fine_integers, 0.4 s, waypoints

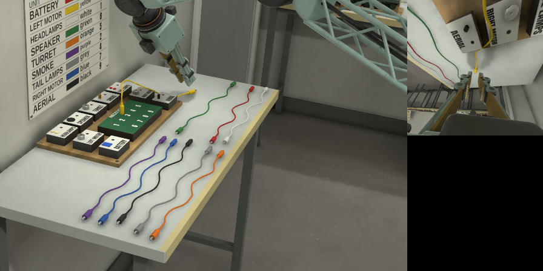R 936 -578 846, -25 -54 -80, 90 -43 0, 22. Camera 310 1178 1577, 27 -86 -44, -94 -34 8
93608,-57796,84584,22766,14439,-7556,2228

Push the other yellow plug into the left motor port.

93077,-59197,81246,21021,13119,-10065,2287
